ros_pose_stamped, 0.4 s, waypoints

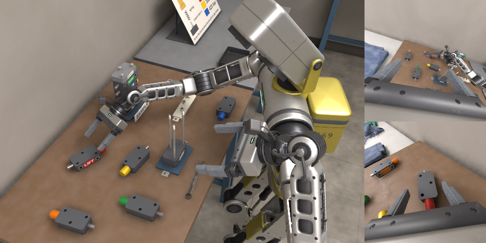R 663 -17 927, 59 60 -55, 71 -70 0, 79. L 261 289 1264, 84 -32 -43, -31 -95 9, 110. Base. Camera 287 821 1856, 5 -72 -69, -100 -8 0
right_pose: {position: {x: 0.6631, y: -0.0167, z: 0.9266}, orientation: {x: -0.810, y: -0.340, z: -0.440, w: 0.184}}
right_gripper: {position: 0.0790}
left_pose: {position: {x: 0.2610, y: 0.2890, z: 1.2638}, orientation: {x: 0.839, y: -0.108, z: 0.519, w: 0.123}}
left_gripper: {position: 0.1100}
base: {forward: 0.0000, left: 0.0000, turn_left: 0.000}

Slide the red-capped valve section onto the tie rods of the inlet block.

right_pose: {position: {x: 0.6894, y: 0.0085, z: 0.8744}, orientation: {x: -0.814, y: -0.332, z: -0.441, w: 0.181}}
left_pose: {position: {x: 0.2613, y: 0.2891, z: 1.2636}, orientation: {x: 0.839, y: -0.108, z: 0.519, w: 0.123}}
base: {forward: -0.0002, left: 0.0000, turn_left: 0.000}
